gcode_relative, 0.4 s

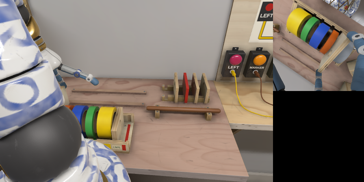R 352 120 171, 0 -29 -96, 0 96 -29, 142, tips 0 -112 126, 66 38 146, -66 39 146. Base. Camera -113 -163 527, 81 11 -58, 11 -99 -4

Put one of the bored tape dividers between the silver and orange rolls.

G91 G1 X-0.1 Y0.2 Z-48.0 A0.1 B-0.4 C0.0 S142.1
